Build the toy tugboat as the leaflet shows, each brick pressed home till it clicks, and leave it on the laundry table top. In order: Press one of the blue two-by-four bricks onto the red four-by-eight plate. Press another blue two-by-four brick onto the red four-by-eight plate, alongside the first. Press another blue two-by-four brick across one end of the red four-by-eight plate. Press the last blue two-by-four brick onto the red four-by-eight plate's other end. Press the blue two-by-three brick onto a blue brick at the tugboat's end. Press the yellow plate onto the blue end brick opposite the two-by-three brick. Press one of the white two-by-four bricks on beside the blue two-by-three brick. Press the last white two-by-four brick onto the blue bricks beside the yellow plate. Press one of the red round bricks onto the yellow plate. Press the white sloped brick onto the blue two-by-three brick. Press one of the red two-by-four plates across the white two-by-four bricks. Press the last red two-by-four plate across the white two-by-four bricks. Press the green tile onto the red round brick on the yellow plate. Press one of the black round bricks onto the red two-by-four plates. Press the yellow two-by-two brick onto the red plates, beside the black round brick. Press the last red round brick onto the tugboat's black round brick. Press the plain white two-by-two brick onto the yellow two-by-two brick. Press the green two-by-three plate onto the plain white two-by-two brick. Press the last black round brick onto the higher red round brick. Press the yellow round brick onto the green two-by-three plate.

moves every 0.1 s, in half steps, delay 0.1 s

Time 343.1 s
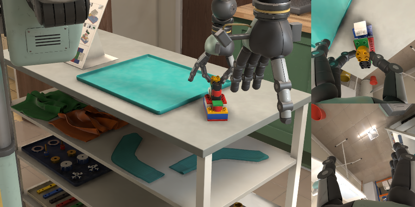C523 R546587460500600500471501596126t500425645i523574647m500574647r477574647e471498450 L547644634494600501597506474024t500521643i523422645m500479646r477422645e491543666

hold
Lm500545473
Lt500474488m500542477
Lt500488496m500521493
Lt500501500m500501500
Lm500499500
hold
Lt500500499
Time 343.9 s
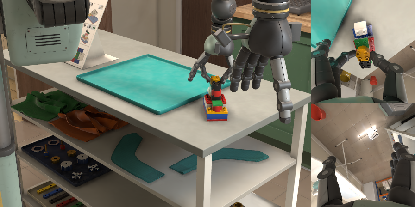C523 R545587459500600500471501596126t500425645i523574647m500574647r477574647e471497450 L546644634494600501597506475029t500523644i523423646m500477647r477422645e491543666

Lt500501500i500498499m500499500r500498499
Lt500506501i500494497m500495500r500494497
Lt500508501i500486492m500494500r500485492
Li500482489m500496500r500483490
Lt500503501i500485490
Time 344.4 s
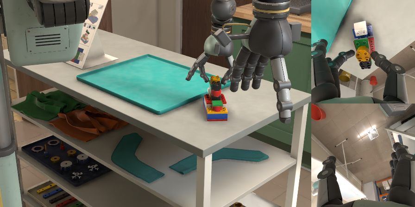C523 R545587459500600500471501596126t500425645i523574647m500574647r477574647e471497450 L546644634494600501597506475040t500529644i523411639m500472647r477410638e491544666

Li500489492r500490493
Li500493494r500492494
Li500495496
hold
Lr500499499
L498486500t500504500m500496500
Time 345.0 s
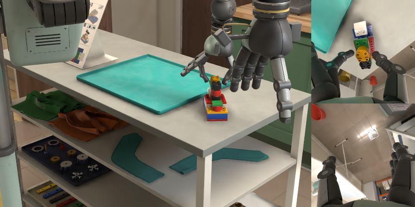C523 R545587459500600500471501596126t500425645i523574647m500574647r477574647e471497450 L546644634494600501597506475041t500530645i523398629m500471647r477398630e491543666

L498470502t500507500m500492500
L492448506500500498500t500511500m500490500
L487428513t500512500m500489500e481446515
L474424533500500496500e465430530
L455436556500500496500e450444552
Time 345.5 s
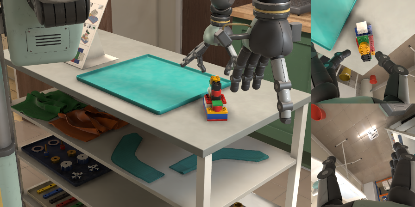C523 R545587459500600500471500596126t500425645i523574647m500574647r477574647e471498450 L545632636496600501597504474063t500541645i523398629m500460647r477398630e486532671

L443454571e439464567
L440468577498500498500e435480569
L445476571498500498500e439484559
L453480560500500498500e446492549
L464484544e460496534
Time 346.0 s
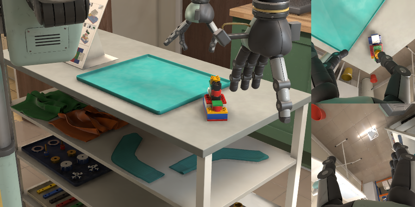C523 R545586460500600500471501596126t500425645i523574647m500574647r477574647e471497450 L531622654499600500597501475069t500544645i523398629m500458647r477398630e468526688

L473490529e475498519
L485494517500500500500e488498509
hold
hold
hold
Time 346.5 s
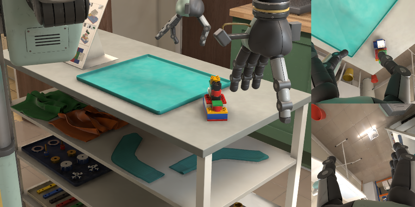C523 R545587459500600500471501596126t500425645i523574647m500574647r477574647e471498450 L526620659500600500597500474069t500544645i523398629m500458647r477398630e464525692

hold
hold
hold
hold
hold
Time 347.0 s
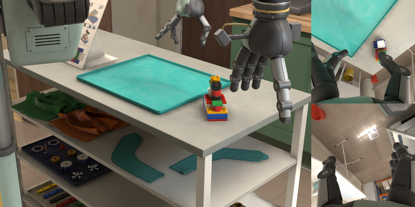C523 R545587459500600500471501596126t500425645i523574647m500574647r477574647e471498450 L526620659499600500597500474069t500544645i523398629m500458647r477398630e464525692

hold
hold
hold
hold
hold
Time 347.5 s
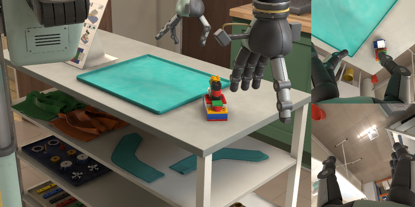C523 R545587460500600500471501596126t500425645i523574647m500574647r477574647e471498450 L526620659499600500597500474069t500544645i523398629m500458647r477398630e464525692

done
